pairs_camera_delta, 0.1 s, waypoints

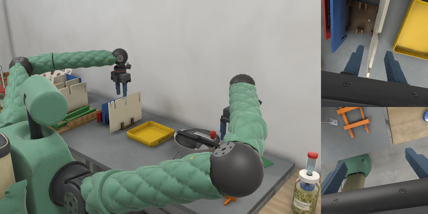R 276 124 1298, 0 92 39, 73 26 -63, 110. L -215 -75 1998, 1 92 39, 76 25 -60, 40. Base. Camera 1736, -1 -92 -39

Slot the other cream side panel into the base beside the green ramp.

R: position x=+1 y=+0 z=+0 | L: position x=+0 y=+0 z=+0 rotation rx=+0.4 ry=+0.0 rz=+0.0 | base forward=+0 left=-1 turn_left=+0.0
